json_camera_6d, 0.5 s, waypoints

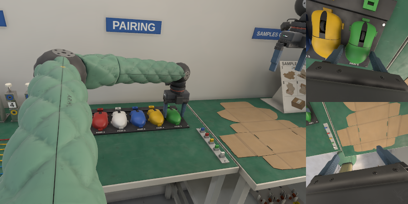R 480 -124 695, -8 89 44, 96 -5 27, 110. L 99 59 928, -8 89 44, 97 -3 24, 77. Base. Camera 494, 8 -89 -45
{"right": {"position": [0.480, -0.124, 0.695], "rotation": [-0.266, -0.448, 0.854, 0.961, -0.051, 0.273], "gripper": 0.110}, "left": {"position": [0.099, 0.059, 0.928], "rotation": [-0.228, -0.451, 0.863, 0.970, -0.032, 0.240], "gripper": 0.077}, "base": [0.000, 0.000, 0.000]}

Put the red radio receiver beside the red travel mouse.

{"right": {"position": [0.480, -0.124, 0.694], "rotation": [-0.266, -0.447, 0.854, 0.961, -0.050, 0.273], "gripper": 0.110}, "left": {"position": [0.143, 0.052, 0.881], "rotation": [-0.228, -0.452, 0.862, 0.970, -0.030, 0.240], "gripper": 0.077}, "base": [0.000, 0.000, 0.000]}
